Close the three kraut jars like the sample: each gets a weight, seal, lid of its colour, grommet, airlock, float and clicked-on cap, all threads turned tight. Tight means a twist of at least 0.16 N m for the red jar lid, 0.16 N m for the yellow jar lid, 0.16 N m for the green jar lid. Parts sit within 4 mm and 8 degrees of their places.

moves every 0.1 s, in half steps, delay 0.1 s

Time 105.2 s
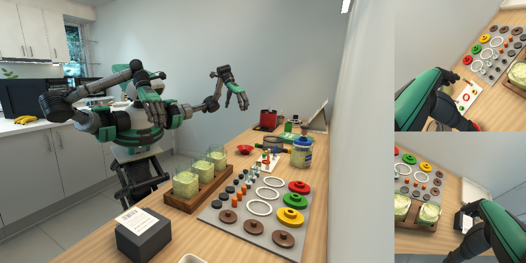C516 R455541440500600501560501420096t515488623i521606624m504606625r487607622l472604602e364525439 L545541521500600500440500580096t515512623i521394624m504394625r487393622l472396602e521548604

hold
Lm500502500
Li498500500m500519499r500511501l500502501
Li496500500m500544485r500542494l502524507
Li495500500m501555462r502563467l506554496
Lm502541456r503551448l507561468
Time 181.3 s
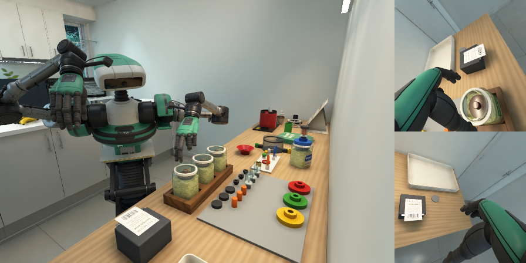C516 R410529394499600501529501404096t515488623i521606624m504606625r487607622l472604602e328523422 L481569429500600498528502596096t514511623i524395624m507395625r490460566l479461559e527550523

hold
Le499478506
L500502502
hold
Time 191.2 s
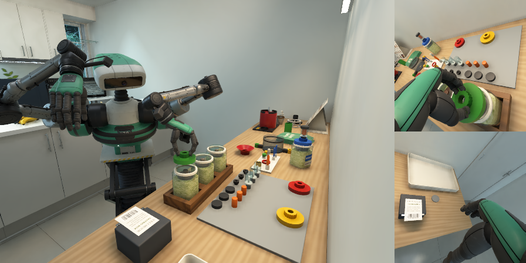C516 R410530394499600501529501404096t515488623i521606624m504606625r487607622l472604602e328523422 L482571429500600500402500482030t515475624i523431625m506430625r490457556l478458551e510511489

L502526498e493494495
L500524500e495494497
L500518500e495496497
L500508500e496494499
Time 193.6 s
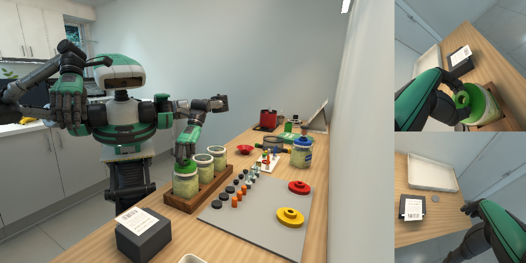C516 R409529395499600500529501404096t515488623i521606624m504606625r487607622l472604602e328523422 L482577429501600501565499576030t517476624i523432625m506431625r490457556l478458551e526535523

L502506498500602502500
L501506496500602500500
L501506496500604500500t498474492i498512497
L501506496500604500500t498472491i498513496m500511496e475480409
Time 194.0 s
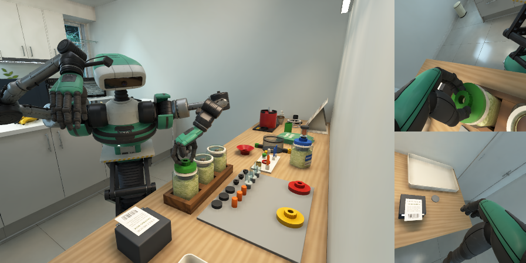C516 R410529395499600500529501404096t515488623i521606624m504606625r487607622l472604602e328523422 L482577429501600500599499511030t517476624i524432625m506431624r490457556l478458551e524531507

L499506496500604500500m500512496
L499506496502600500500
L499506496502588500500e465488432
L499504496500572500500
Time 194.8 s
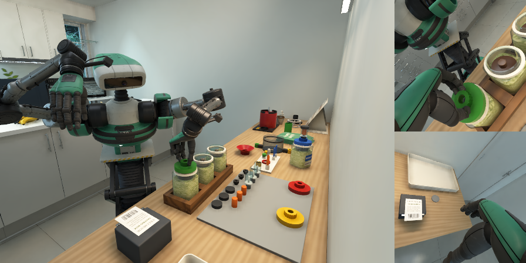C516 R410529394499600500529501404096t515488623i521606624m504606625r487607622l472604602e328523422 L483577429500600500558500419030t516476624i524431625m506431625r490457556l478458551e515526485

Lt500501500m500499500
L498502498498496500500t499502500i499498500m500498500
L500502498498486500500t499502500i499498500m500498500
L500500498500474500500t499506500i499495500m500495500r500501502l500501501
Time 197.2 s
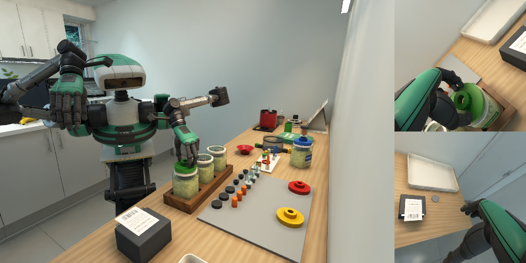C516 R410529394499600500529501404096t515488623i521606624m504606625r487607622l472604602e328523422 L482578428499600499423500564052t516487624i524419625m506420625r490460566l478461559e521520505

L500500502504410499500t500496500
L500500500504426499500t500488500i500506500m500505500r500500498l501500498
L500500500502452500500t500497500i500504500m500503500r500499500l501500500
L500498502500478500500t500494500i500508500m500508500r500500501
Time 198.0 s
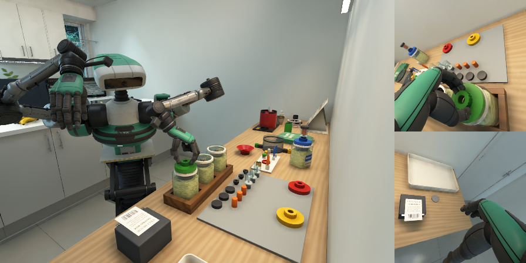C516 R410529394499600501529501404096t515488623i521606624m504606625r487607622l472604602e328523422 L482578429500600500400500501034t515478624i524429625m506429625r490460566l479461559e513515491

Lt500490498i499504499m500506499r500500499l500500499
Lt501479495i499508498m500511497r500500497l500500497
L498500500500502500500
L498500500500522500500t501485497i499506499m500507498r500500497e505496515
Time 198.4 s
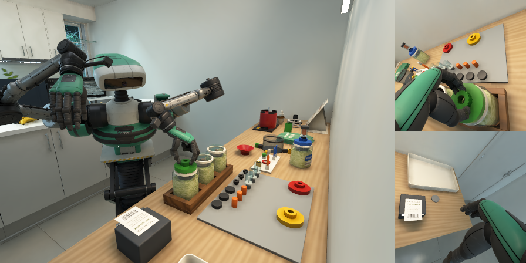C516 R410530394499600501529501404096t515488623i521606624m504606625r487607622l472604602e328523422 L482578428500600500400500501030t515476624i524432625m506430625r490460564l479460557e513515491

L500500500500546500500t501483496i499508498m499509497r500500497l501500498
L500500502500570500500t501481495i499509498m499510497l501499498
L500502502500590500500t501478494i499511497m500512496r500500497l500499498e543532579
L502502500500600500500t501477493i499512497m500513496r500500497l500500498
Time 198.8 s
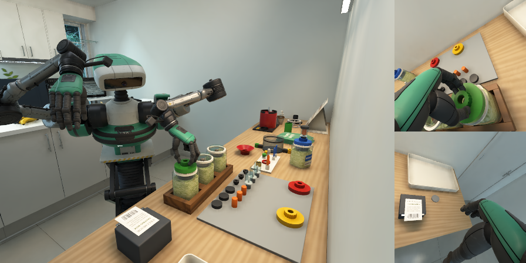C516 R409530394499600501529501404096t515488623i521606624m504606625r487607622l472604602e328523422 L482578429500600500412500548030t516476624i523432625m506430625r490460561l479460555e519518502

L502502500500604500500t502473491i499513496m500514495l500500498
L502502500500604500500t502470490i498514496m499515495r500499497l500500498
L502502500500602500500l500499498
L502504500500602500500i498513496m500514495
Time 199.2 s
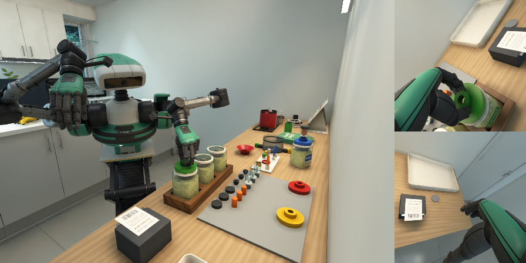C516 R409530394499600501529501404096t515488623i521606624m504606625r487607622l472604602e328523422 L482578429500600501469499595029t517476624i523433625m505431625r490459557l479459552e526531521

L502504500500604500500t500472491i499512497m500513496r499499499l500499499
L502504500498602502500t500473492i499511497m500512496
L502504500500600502500t499476493i499510498m500511497r500498499e499506504
L504504497500600502500t499478494i499509498m500510497
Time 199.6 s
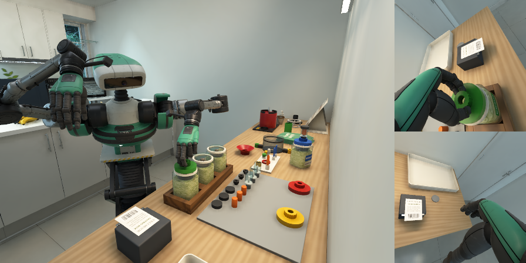C516 R409529395499600500529501404096t515488623i521606624m504606625r487607622l472604602e328523422 L482578429501600500543499590029t517476624i524433625m506431625r490458556l478458551e526537527

L504504497500600502500t499479494i499509498
L502504498500590502500t498480495i499508498m500509497e496474452
L501504496500576502500t498481495
L501504496502562500500
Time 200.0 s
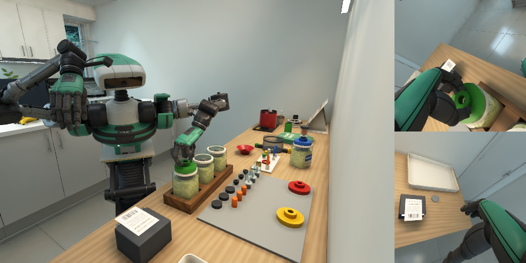C516 R409530395499600500529501404096t515488623i521606624m504606625r487607622l472604602e328523422 L482578429500600499589500546030t517477624i524433625m506431625r490457556l478458551e526533518

L502504498502550500500
L500504498502542502500t497479494
L500504498502538502500m500510497
L501504496502536500500t497478494i498509498
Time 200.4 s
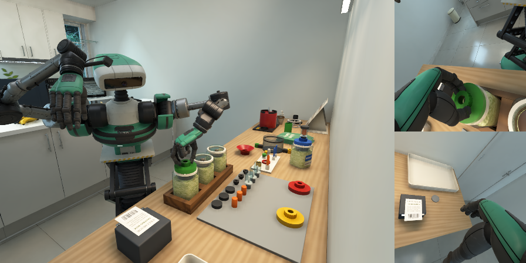C516 R410529395499600500529501404096t515488623i521606624m504606625r487607622l472604602e328523422 L482578429500600499599500514030t517476624i524432625m506431625r490457556l478458551e525531510

L499504496502536500500
L499504496502536500500e490490463
L499504496502534500500
L500504498502534500500
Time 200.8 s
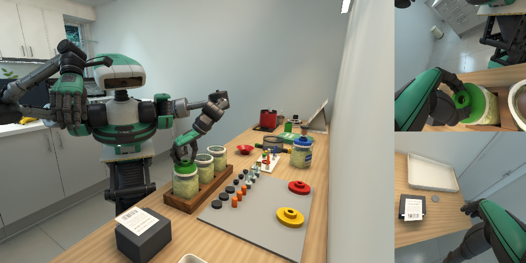C516 R410529395499600500529501404096t515488623i521606624m504606625r487607622l472604602e328523422 L482578429500600499599500488030t516476624i524432625m507431625r490457556l478458551e523529504

L500504498502536500500
L499504496502536500500e487492466
L499504496502536500500t497480494
L500504498502536500500
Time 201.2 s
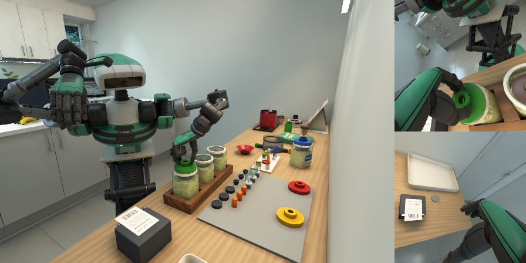C516 R410529394499600500529501404096t515488623i521606624m504606625r487607622l472604602e328523422 L482578429500600499593500463030t518476624i523432626m507431625r490457556l478458551e521528497

L500504498502536500500
L500504498502530498500t494480494
L500504498502520498500
L498504498502514500500t492479494i499511497m500510496
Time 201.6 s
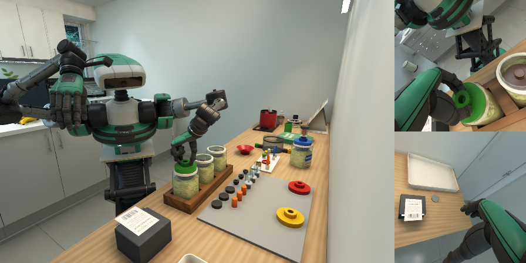C516 R409529394499600500529501404096t515488623i521606624m504606625r487607622l472604602e328523422 L482578429500600500584500445029t519476624i523431626m506431625r490457556l478458551e519528493

L500500500500496500500
hold
hold
hold
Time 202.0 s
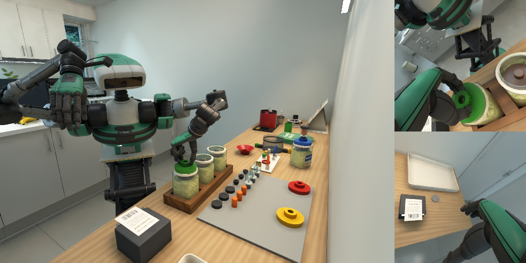C516 R410529394499600501529501404096t515488623i521606624m504606625r487607622l472604602e328523422 L483578429500600499585499447030t518476624i523432625m506431625r490457556l478458551e519528493

Lt492479493i500510497
R492500502500498500500 Lt495488497i500506499m500506498
R475500505500496500500e466494513 Lt500499500i500501500m500501500
R451500508500490500500e441496522 L500492498t500501500i499499500m500499500
R423498514500486500500 L498474498t500502500i499499500m500499500
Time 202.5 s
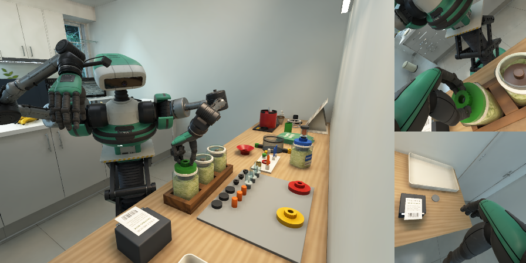C516 R406530395499600500531501405096t515488623i521606624m504606625r487607622l472604602e322523424 L483578429500600499585500447032t519477624i524430626m506430625r490457556l478458551e519528493

R406498517500482500500 L504456497500496500500t499500500
R396500520500480500500 L516450497500488500500t499501500
R396500520500480500500 L529460492500480500500t498506500i500494500m500494500r500502503l500501503
R402500520502482502500 L538478488500470500500t498511500i500488500m500489500r500502506e502490512
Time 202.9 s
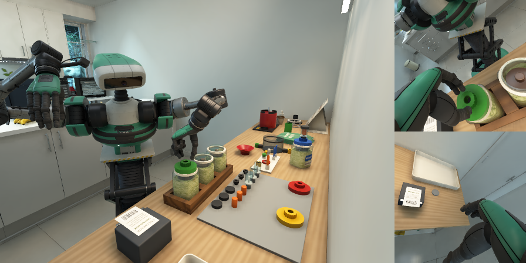C516 R386529399500600500544500410096t515488623i521606624m504606625r487607622l472604602e302529434 L485569428500600499588500452034t518478624i523429626m506429625r490457556l478458551e519526494

R420500517502484502500 L542496485502464500500t498510500r500502506l501503504
R445500509500488502500 L542502485500462500500m500494500r500500503l501501504
R468498505 L540506486500462500500r500500502l500500503
R486498503 L542510485500462500500r500500502l500500503
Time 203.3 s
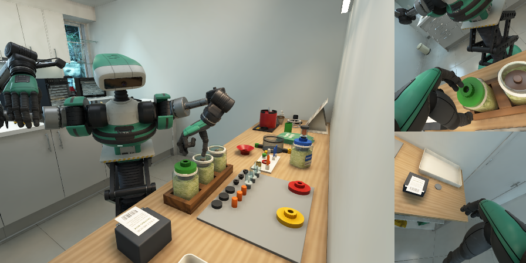C516 R370529402499600500553500415096t515488623i521606624m504606625r487607622l472604602e293533442 L493568425500600500597500477055t516488624i523418626m506418625r491459562l479461556e521527498

L544512485500462500500i501500500r500501503
L548514484500462500500r500500502
L550518484500462500500r500500502l500500501
L552522483500462500500e505506513
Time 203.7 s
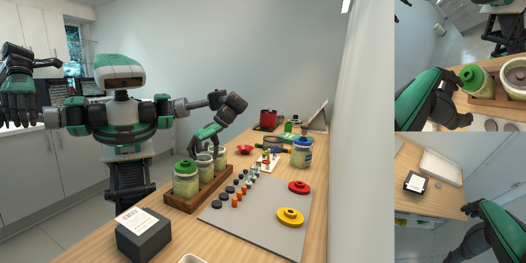C516 R369529402499600500553501415096t515488623i521606624m504606625r487607622l472604602e293533442 L503571421500600501600500505056t515489624i524418626m506418625r491460565l479461559e522529501

R500500500500498500500 L549522482498464500500e504504511
L545520482498464498500
L544520485500462498500
L544520485500462500500
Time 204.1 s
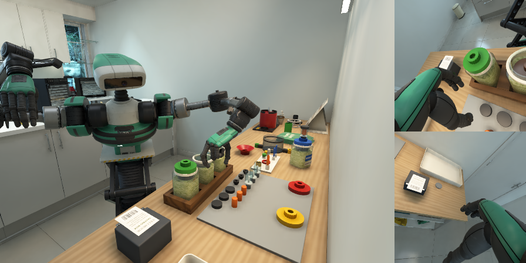C516 R369529402499600500554501416096t515488623i521606624m504606625r487607622l472604602e293533442 L514576417500600500595500532056t515489624i524418626m506418625r491460566l478461559e523530503

L544520485500462500500
L544520485500462500500
L544520485498462498500
L544520485498462498500e504504509
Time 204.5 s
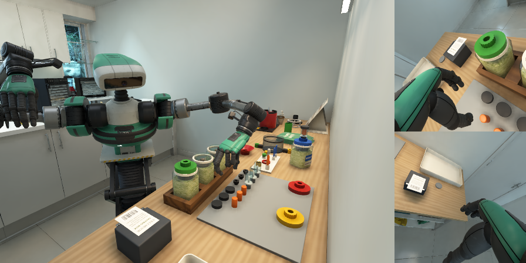C516 R369529402499600500554501416096t515488623i521606624m504606625r487607622l472604602e293533442 L522580414500600501584500555056t515489624i524418626m506418625r491460566l478461559e524532505

L544520485500462500500e503502505
L544520485500462500500e503502504
L544522485500462500500e501504504
L544518485500462498500e502502502
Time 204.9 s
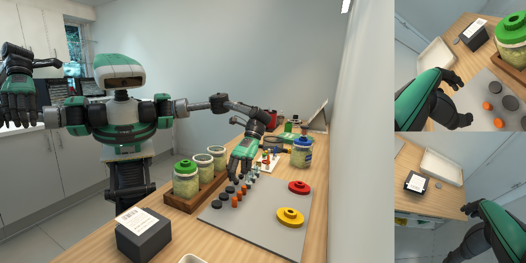C516 R369530402499600500554501416096t515488623i521606624m504606625r487607622l472604602e293533442 L533585410500600501562500579056t515489624i524418626m506418625r491460566l478461559e524533506

L542520485500464498500e500502500
L542520485498464498500e502502498
L543520483498462500500
L546520484500462500500
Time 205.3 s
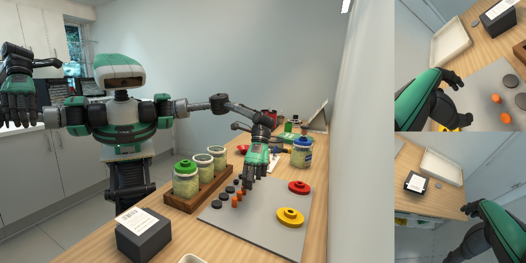C516 R369529402499600500554501416096t515488623i521606624m504606625r487607622l472604602e293533442 L542589407500600500538500593056t515489624i524418626m506418625r491460566l478461559e524534505

L544520485500462500500e500510490
L544520485500462498500e500512490
L544520485500462498500e498506488
L544518485500462498500
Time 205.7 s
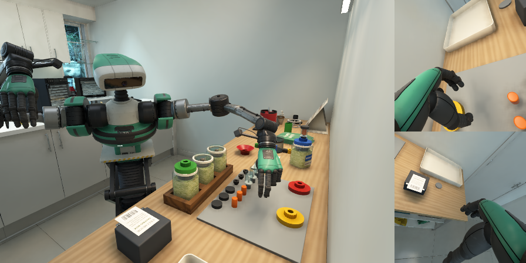C516 R369529402499600500554501416096t515488623i521606624m504606625r487607622l472604602e293533442 L552594403500600501510499599056t515489624i524418626m506418625r491460566l478461559e524535503

L544520485500462500500
L544520485500462500500
L544520485500462498500
L543518483500462498500
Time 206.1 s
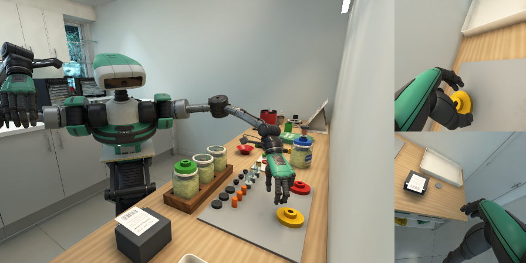C516 R369529402499600500554501416096t515488623i521606624m504606625r487607622l472604602e293533442 L561599400499600501482499598056t515489624i524418626m506418625r491460566l478461559e522536497

L542516485500464498500e492518469
L538518486500468498500
L531516490500474500500
L521508492500482500500
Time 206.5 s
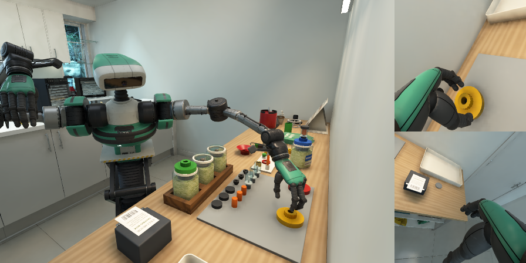C516 R369529402499600500554501416096t515488623i521606624m504606625r487607622l472604602e293533442 L570603397500600501458499591056t515489624i524418626m506418625r491460566l478461559e520539491

L512504498500490498500
L504500499
hold
hold
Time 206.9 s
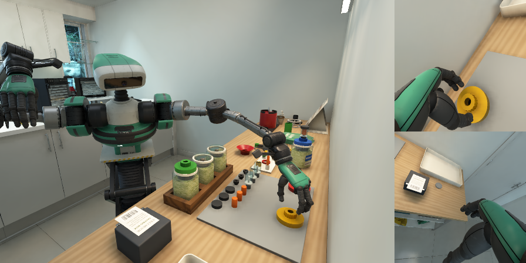C516 R369529402499600500554501416096t515488623i521606624m504606625r487607622l472604602e293533442 L572604396500600501452500588056t515489624i524418626m506418625r491460566l478461559e519540489

hold
L500510502
L500518502
L500524502
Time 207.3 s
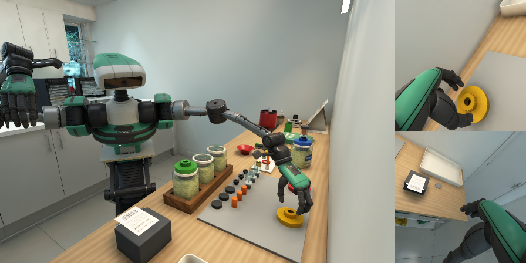C516 R369529402499600500554501416096t515488623i521606624m504606625r487607622l472604602e293533442 L572606396500600500452500588056t515489624i524418626m506418625r491460566l478461559e519541489

L500524502
L500522502
L500516500
L500510500
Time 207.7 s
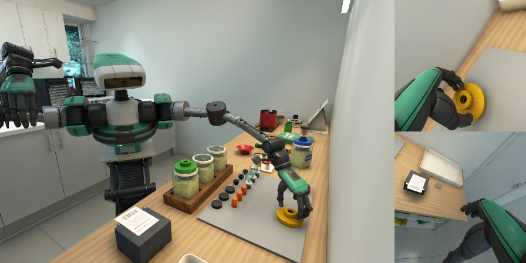C516 R369529402499600500554501416096t515488623i521606624m504606625r487607622l472604602e293533442 L572610396500600500452500588056t515489624i524418626m506418625r491460566l478461559e519543488

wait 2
Lt500497500i500503500m500503500
Lt500491500i500508500m500508500
Lt500488500i500512500m500512500
Lt500489500i500512500m500512500
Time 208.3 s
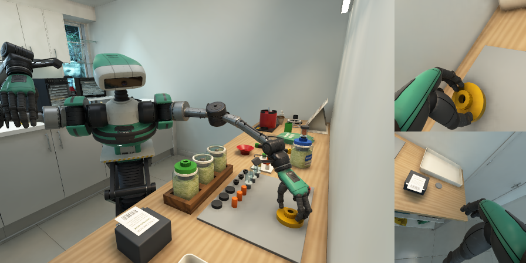C516 R369529402499600500554501416096t515488623i521606624m504606625r487607622l472604602e293533442 L572611396500600500452500588046t515484624i524423626m506423625r491460566l478461559e519543488

Lt500492500i500506500m500505500
Lt500502500m500501500
Lt500490497i499505498m500505498r499500499l501500499
Lt502478494i498511497m500511496r500500497l501500497
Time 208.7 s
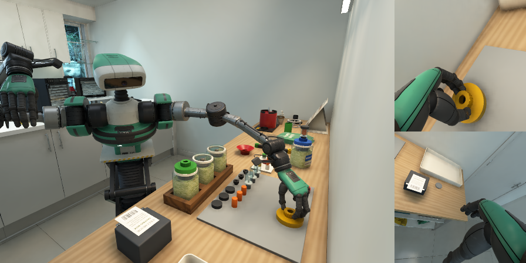C516 R369529402499600500554501416096t515488623i521606624m504606625r487607622l472604602e293533442 L572611396500600500452500588034t515479625i524430626m506429626r491460566l478461559e519543488

L500496500t503469490i498515496m499514495
L498482500m499514495r500500497
L498462500t503470490i498516495m499516494r500500497l501500498
L500438500t503471490l501500498
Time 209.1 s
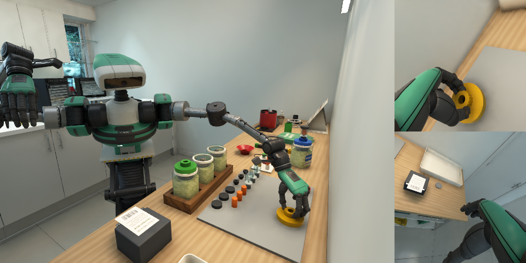C516 R369529402499600500554501416096t515488623i521606624m504606625r487607622l472604602e293533442 L572608396500600501452500588029t515476624i524432625m506431625r490460562l479461556e519541489

L500416500t502473491i498515496m500515495r500500497l500500498
L498402500t502474492i498513496m500513495r500500497l500500498e499458506
L498398502t502477493i498512497m500512496l500500498e496456503
L498396502500500502500t502479494i498511497m500511496r499499498l500499498e491458498
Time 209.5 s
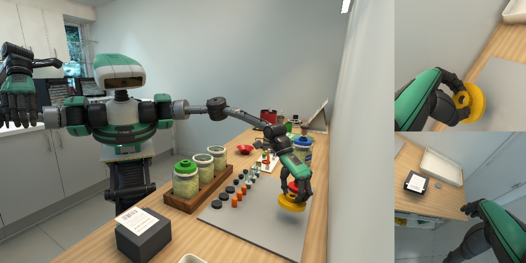C516 R369529402499600500554501416096t515488623i521606624m504606625r487607622l472604602e293533442 L572593396500600500452500588030t515476624i524432625m506431625r491460559l479461554e520536491

L498396500t501480495
L500396500t501481495i499510498m500510497r500499499l500499499
L500398500500500500500t501482495r500499499l500499499
L498402500i499509498m499509497
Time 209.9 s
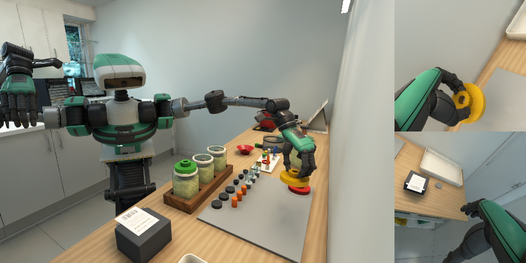C516 R369529402499600500554501416096t515488623i521606624m504606625r487607622l472604602e293533442 L572568396500600500452500588030t515477624i524432625m506431625r490459557l479460552e516526488

L498414500t502483496r500499499l500499499
L500438500t502482496r500499499
L500462500t502481495i499510497m500510496
L500482500
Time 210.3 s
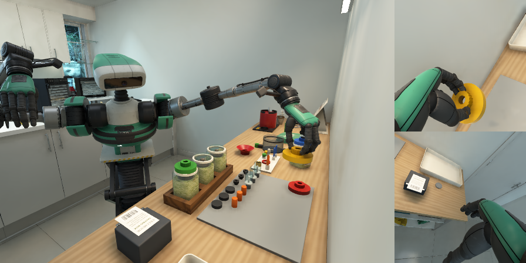C516 R369529402499600500554501416096t515488623i521606624m504606625r487607622l472604602e293533442 L572552396500600500452500588030t515477624i524432626m506431625r490458556l478459551e511523481

hold
Lt502478494i498510497m500510497r499499500
Lm500511496
Lt502477493i498511497
hold
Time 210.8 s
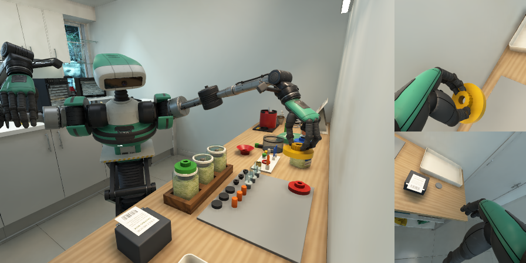C516 R369529402499600500554501416096t515488623i521606624m504606625r487607622l472604602e293533442 L572551396500600500452500588030t515477624i524433625m506431625r490457556l478458551e510523481

B499502504
B497508516
B494517533
B491525549
B488530560
